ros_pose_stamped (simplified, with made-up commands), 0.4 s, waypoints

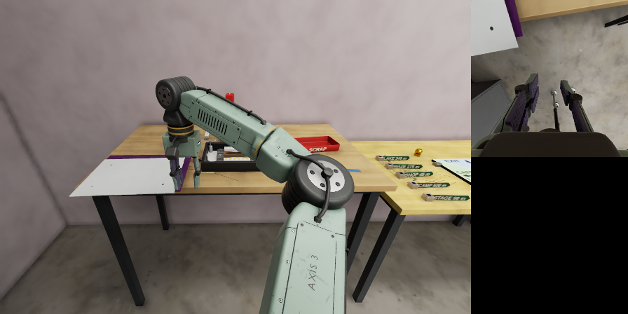R 756 127 124, 0 0 -100, -14 -99 0, 40. Base. Camera 247 -1 479, 88 -1 -48, -1 -100 0
pose: {position: {x: 0.7556, y: 0.1274, z: 0.1242}, orientation: {x: -0.998, y: 0.068, z: 0.000, w: 0.001}}
gripper: {position: 0.0400}
base: {forward: 0.0000, left: 0.0000, turn_left: 0.000}

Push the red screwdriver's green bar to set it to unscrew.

pose: {position: {x: 0.7552, y: 0.1275, z: 0.1596}, orientation: {x: -0.998, y: 0.068, z: -0.001, w: 0.001}}
base: {forward: 0.0001, left: 0.0000, turn_left: 0.000}
